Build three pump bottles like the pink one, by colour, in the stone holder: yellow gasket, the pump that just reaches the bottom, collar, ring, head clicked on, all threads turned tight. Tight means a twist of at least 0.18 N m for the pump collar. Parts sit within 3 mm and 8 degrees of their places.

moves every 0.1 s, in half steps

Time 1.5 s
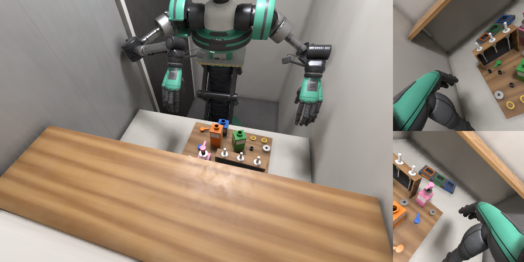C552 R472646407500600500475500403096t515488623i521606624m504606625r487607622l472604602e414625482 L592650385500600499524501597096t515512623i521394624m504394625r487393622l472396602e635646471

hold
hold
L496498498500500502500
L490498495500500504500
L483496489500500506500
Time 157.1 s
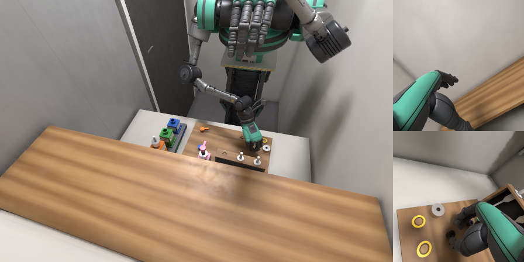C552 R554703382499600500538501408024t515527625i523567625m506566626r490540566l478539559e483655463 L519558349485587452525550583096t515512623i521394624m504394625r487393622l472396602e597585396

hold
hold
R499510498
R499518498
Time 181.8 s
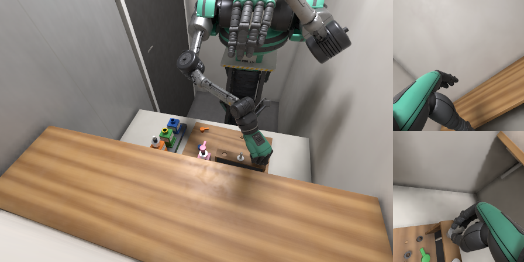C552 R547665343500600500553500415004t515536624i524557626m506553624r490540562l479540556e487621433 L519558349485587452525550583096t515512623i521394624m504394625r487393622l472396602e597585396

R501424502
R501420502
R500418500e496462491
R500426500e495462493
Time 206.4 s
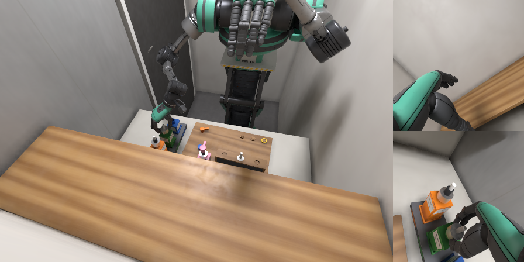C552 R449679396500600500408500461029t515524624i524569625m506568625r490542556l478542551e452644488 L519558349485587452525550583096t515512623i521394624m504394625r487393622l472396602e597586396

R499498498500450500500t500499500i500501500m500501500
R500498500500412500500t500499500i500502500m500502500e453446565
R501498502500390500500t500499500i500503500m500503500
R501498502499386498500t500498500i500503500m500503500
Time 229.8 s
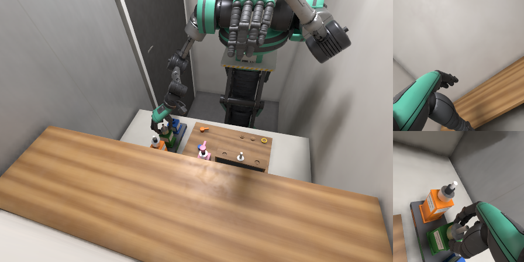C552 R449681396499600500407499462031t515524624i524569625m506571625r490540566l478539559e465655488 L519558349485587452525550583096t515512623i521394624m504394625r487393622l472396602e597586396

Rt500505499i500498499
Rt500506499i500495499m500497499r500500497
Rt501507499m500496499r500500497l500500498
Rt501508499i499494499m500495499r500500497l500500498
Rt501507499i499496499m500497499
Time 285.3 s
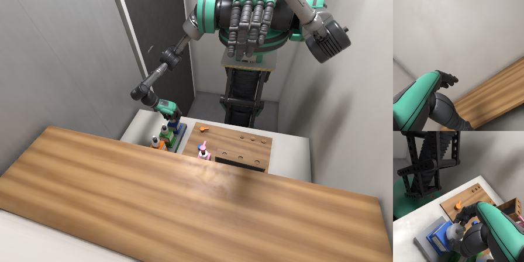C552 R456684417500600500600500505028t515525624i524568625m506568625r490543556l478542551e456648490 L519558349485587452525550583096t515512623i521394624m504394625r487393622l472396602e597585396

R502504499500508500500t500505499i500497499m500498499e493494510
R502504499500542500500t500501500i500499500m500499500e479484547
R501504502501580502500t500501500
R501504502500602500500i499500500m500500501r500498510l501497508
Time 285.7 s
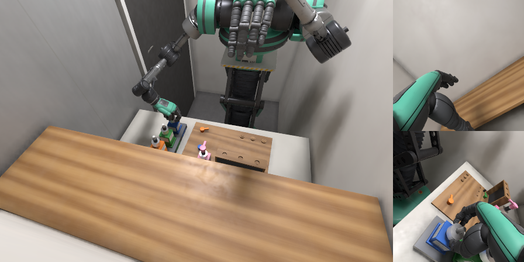C552 R456685417499600501597501477030t514523624i524569625m506569625r490543556l478542551e453646498 L519558349485587452525550583096t515512623i521394624m504394625r487393622l472396602e597585396

R501502502500608500500t502509498i499497499m500498499r500498509l501498507
R501500502498608501500t502514497i499495499m500495498r500499504l500499503
R501500502498608501500t503515497i499494499m500494498r500500497l500500498
R503500500498608501500t503515497i499493499r500500497l501500497
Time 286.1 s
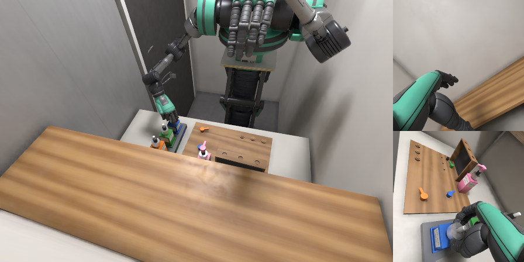C552 R456685417499600501546501411029t514525624i524570625m506569625r490541562l479539556e461651515 L519558349485587452525550583096t515512623i521394624m504394625r487393622l472396602e597586396

R502500499498606501500r500500497l501501498e570536544
R502500499498606501500t503513497r500500497l501501498
R500500500498608501500t502510498i499495499m500495499l500500498
R502500499500608500500t502508498i499496499m500496499r500501497l500500498e591550480
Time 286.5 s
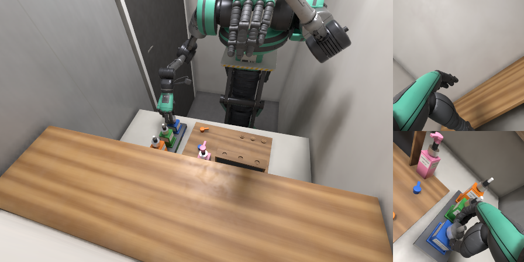C552 R456685417500600500473500404029t514525624i524570625m507569625r490540559l479540553e475658521 L519558349485587452525550583096t515512623i521394624m504394625r487393622l472396602e597585396

R502500499500608500500t502506499m500497499l500501498
R502500499501608502500t502505499i500497499m499498499l500501499
R503498498501600502500t501504499i500498499m500498499r500501500e547526442
R503498498500562503500t500502500i500499500m500499500r500500501
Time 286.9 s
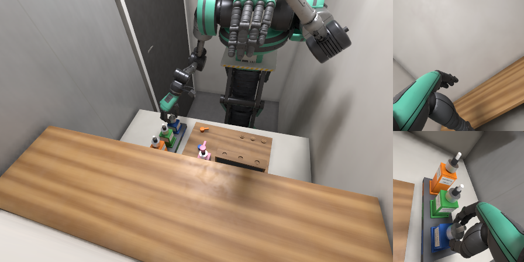C552 R457685417500600500417500445030t514524624i524570625m506569625r490542557l479541552e491667511 L519558349485587452525550583096t515512623i521394624m504394625r487393622l472396602e597585396

R502496499500516503500t499500500i500501500m501500500l500499501e490498493
R498496501503458500500t500499500m500502500r500499500
R498496501502412499500t501499500i500502500m500502500
R500496500500390500500t500498500i500503500m500503500
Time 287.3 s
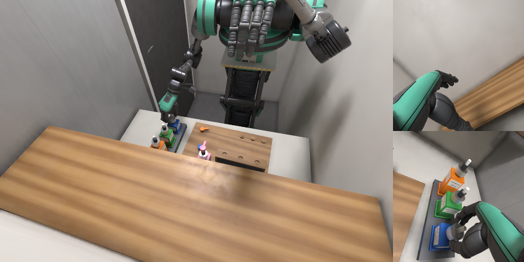C552 R456685417499600501442500419034t514522624i524571625m507571625r490541558l478540553e485664515 L519558349485587452525550583096t515512623i521394624m504394625r487393622l472396602e597585396

R503498500499384498500t500496500i500505500m500505500r500500501l500500501
R500498500499384498500t500496500i500503500m500504500r500500503l501499502
R500498500499384498500t501497500r500499503l501499505
R499498498499386498500e417448480
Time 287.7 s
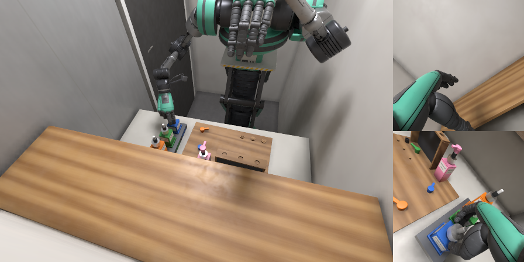C552 R457685417498600501519502402041t514519624i524575625m507575625r491540561l479539556e465652522 L519558349485587452525550583096t515512623i521394624m504394625r487393622l472396602e597585396

R499498498499386498500r500500502
R502498499499386496500r500500502l500500503e442466436
R500496500500384497500t500504500i500497500m500497500r499500505
R502496499499384498500t500506500i500495500m500495500
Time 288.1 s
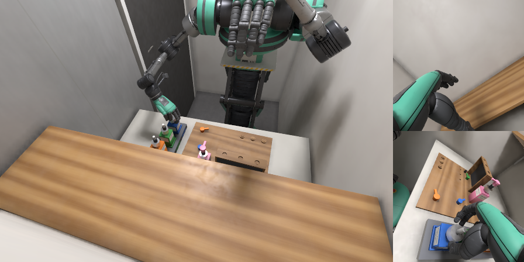C552 R457685417498600501584502446038t515520624i524573625m507574625r490540564l479539559e453644510 L519558349485587452525550583096t515512623i521394624m504394625r487393622l472396602e597585396

R499498498499392498500m500495500
R499498498500434497500t500501500i499500500m500499500
R500498500500484497500t500505499i499498500m500498499r500500499l500500499
R501500502500544500500t501511497i499495499m499495498r500500497l501500498e509510537
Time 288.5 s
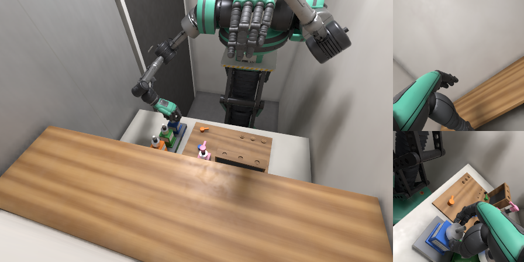C552 R456685417500600500598500481033t515523624i523571625m507571625r490540566l479539560e449642498 L519558348485587452525550583096t515512623i521394624m504394625r487393622l472396602e597585396

R501502504501588502500t501515497i499492499m499493498l501500497
R501504504500610500500r500500497
R501504502498614501500r500500497l501500497e538520591
R500504500498614501500i499493498m500494499
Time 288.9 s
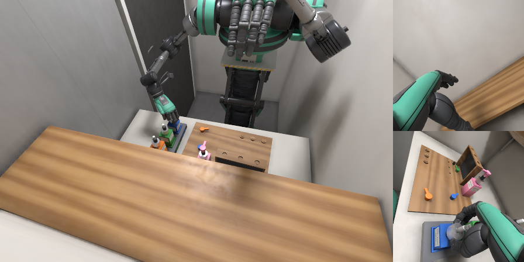C552 R457685417499600501555501417029t514525624i523569625m506569625r490540562l479539556e454645515 L519558349485587452525550583096t515512623i521394624m504394625r487393622l472396602e597585396

R500504500500614500500t503513497r500500497l501501498e562536559
R500504500500614500500m500495499r500501497l500500498
R502502499501614502500t503512497i500495499l500500498e584558511
R502502499500614503500m500496499r500501497l500500498
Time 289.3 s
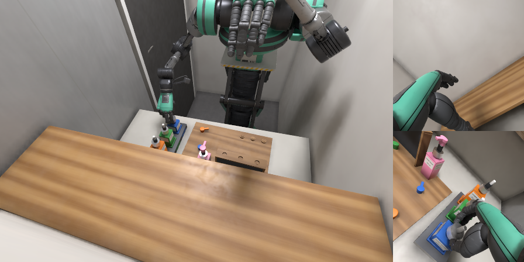C552 R456685417500600501478501402028t514525624i524569625m506568625r490540559l479539553e468653523 L519558349485587452525550583096t515512623i521394624m504394625r487393622l472396602e597585396

R500502497500616503500l500501498
R500502497501616502500r500501498
R502502499501608502500t502509498i499496499m500497499
R502500499501568502500t501503500i500498500m500499500r500500501l500500501
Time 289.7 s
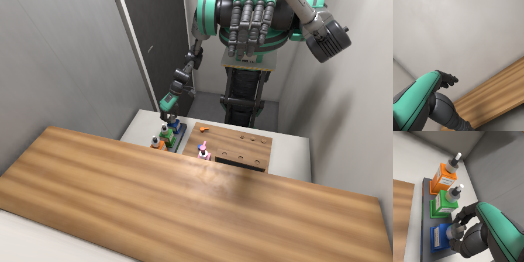C552 R457685417500600500417499445029t514525624i524570625m506568625r490541557l478540552e486665513 L519558349485587452525550583096t515512623i521394624m504394625r487393622l472396602e597585396

R502498499501516502500t500499500i500501500m500501500l500499501
R500498497502456499500t500499500i500501500m500501500
R500498500502412499500t500498500i500502500m500502500
R500498500500390500500t500498500i500503500m500503500
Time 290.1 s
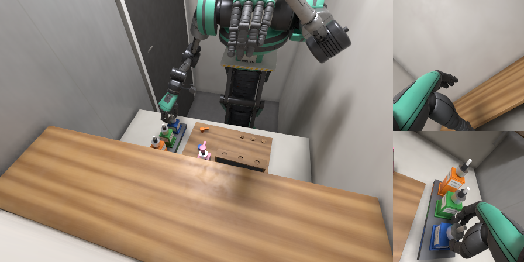C552 R457685417500600501434500425033t514523624i524571625m506570625r490541558l478539553e482663516 L519558349485587452525550583096t515512623i521394624m504394625r487393622l472396602e597585396

R500498500500386500500t500496500i500504500m500504500
R500498500499386498500i500502500
R502498499499384498500i500501500r500500502l501500502
R500498500499384498500r500500504l501500503e418442482
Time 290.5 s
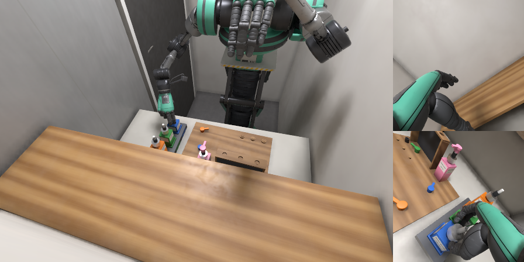C552 R457685417498600501519502402040t514519624i524574625m506574625r490541559l479539554e463650523 L519558349485587452525550583096t515512623i521394624m504394625r487393622l472396602e597585396

R499496498499386498500i499501500
R499496498499386496500m501501500e445468433
R500498497499384496500t501503500i500497500m501497500r500500505l500500504
R502498499500384497500t501505500i500496500m500495500
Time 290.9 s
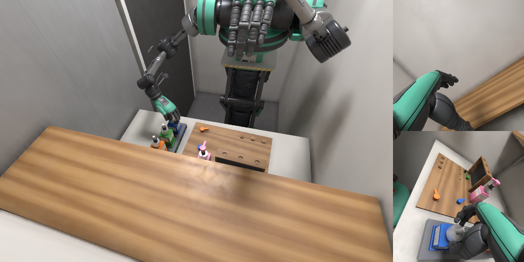C552 R457685417499600501584501446038t515520624i524573625m507573625r490540564l479539558e451642511 L519558349485587452525550583096t515512623i521394624m504394625r487393622l472396602e597585396

R500498500499392498500i500496500m500495500
R500496500499432498500t500501500i499500500m500499500
R500498500499484498500t500505499i500498500m500498499r500500499
R501502502500544500500t500510498i500496499m500496498r500500497l500500498
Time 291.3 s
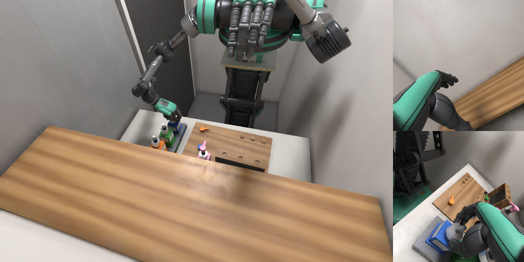C552 R456685417500600500597500478032t515524624i523571625m506570625r490541565l479539559e449640499 L519558349485587452525550583096t515512623i521394624m504394625r487393622l472396602e597585396

R501502502501588502500t501514497i500493499m500493498l501500497e513510577
R500502503500610500500r500500497
R500504500500614500500t503513497i499493499r500500497l501501497
R500504500500614500500e544522579
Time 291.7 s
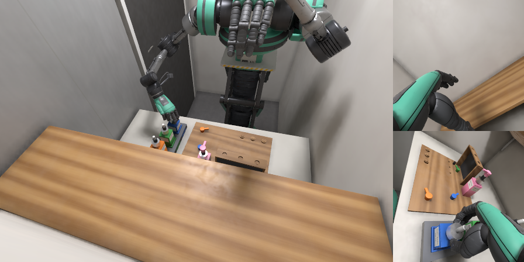C552 R456685417499600501556501417029t514525624i524569625m506569625r490541561l479540555e452642515 L519558349485587452525550583096t515512623i521394624m504394625r487393622l472396602e597586396

R503502500500616500500r500500497l500500498
R501502502498616501500r500500497l500500498e571548541
R500504500498614501500
R500504500500616503500t504513497r499501497l500501498
